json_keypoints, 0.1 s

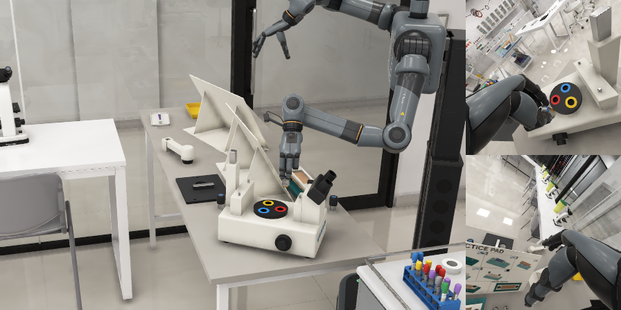R 563 68 493, 0 0 -100, 100 0 0, 96, tips 17 -13 122, 29 106 123, 6 107 125, -18 107 121. L 450 491 210, 0 -2 -100, 11 -99 2, 15, tips 17 -32 123, 25 -61 124, 6 -65 124, -14 -43 57. Base. Camera 279 2343 1059, 17 -90 -39, -98 -19 2
{"right": {"points": [562.5, 67.9, 613.0, 504.6, 67.9, 492.9, 620.6, 67.9, 493.0], "thumb": [16.8, -12.8, 121.9], "index": [29.1, 106.0, 123.5], "middle": [5.6, 107.0, 124.6], "ring": [-18.0, 106.8, 121.1]}, "left": {"points": [449.2, 493.3, 330.5, 451.6, 474.0, 210.8, 447.8, 508.5, 210.2], "thumb": [17.0, -31.5, 123.2], "index": [24.8, -60.9, 123.8], "middle": [5.6, -64.8, 124.4], "ring": [-13.6, -42.9, 56.6]}, "base": [0.0, 0.0, 0.000]}

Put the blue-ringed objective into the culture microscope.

{"right": {"points": [562.8, 68.0, 612.9, 504.8, 68.0, 492.9, 620.8, 68.0, 492.9], "thumb": [16.8, -12.7, 121.9]}, "left": {"points": [476.6, 536.4, 346.3, 479.0, 524.5, 226.4, 475.4, 544.2, 226.1], "thumb": [17.9, -42.1, 120.0], "index": [24.8, -56.3, 122.3], "middle": [5.6, -57.1, 121.4], "ring": [-13.5, -43.0, 56.6]}, "base": [-0.2, 0.0, 0.000]}
